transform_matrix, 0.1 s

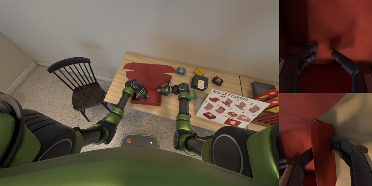R 537 -150 844, 27 29 -92, -4 -95 -31, 14, tips 0 -12 147, 12 18 147, -12 20 148. L 476 0 826, 0 -5 -100, -3 -100 5, 31, tips 0 22 145, 12 -24 149, -12 -29 150. Base. Camera 96 3 1699, 44 3 -90, 7 -100 0
right matrix: 0.963 -0.040 0.267 0.537 -0.119 -0.950 0.289 -0.150 0.242 -0.310 -0.919 0.844; gripper: 0.014; thumb: 0.000 -0.012 0.147; index: 0.012 0.018 0.147; middle: -0.012 0.020 0.148
left matrix: 1.000 -0.025 -0.001 0.476 -0.025 -0.998 -0.050 0.000 0.000 0.050 -0.999 0.826; gripper: 0.031; thumb: 0.000 0.022 0.145; index: 0.012 -0.024 0.149; middle: -0.012 -0.029 0.150
base: 0.000 0.000 0.000

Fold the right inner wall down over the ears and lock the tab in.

right matrix: 0.963 -0.040 0.268 0.536 -0.120 -0.950 0.289 -0.150 0.243 -0.311 -0.919 0.844; gripper: 0.000; thumb: 0.000 -0.006 0.145; index: 0.012 0.016 0.146; middle: -0.012 0.013 0.146
left matrix: 0.999 -0.043 -0.001 0.474 -0.043 -0.995 -0.093 -0.002 0.003 0.093 -0.996 0.854; gripper: 0.030; index: 0.012 -0.022 0.147; middle: -0.012 -0.026 0.148
